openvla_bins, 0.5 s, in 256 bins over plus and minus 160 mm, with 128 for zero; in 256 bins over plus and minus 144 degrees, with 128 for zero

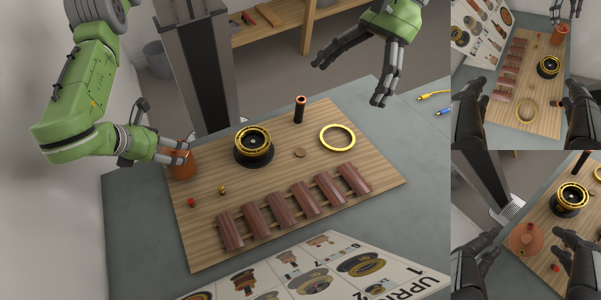R -142 -12 615, 39 4 92, 86 35 -38, 88, tips 19 -52 147, 18 52 147, -18 52 147, -18 -52 147. L 245 -140 503, -42 76 50, -53 -65 54, 126, tips 18 74 147, 18 -74 147, -18 -74 147, -18 74 146. Base. Camera 620, -13 -57 -81

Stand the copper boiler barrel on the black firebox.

135 142 154 128 128 128 179 128 128 128 128 128 128 128 128 128 128 128 128 128 128 128 128 128 128 255 128 128 128 128 128 128 128 128 128 128 128 128 128 128 128
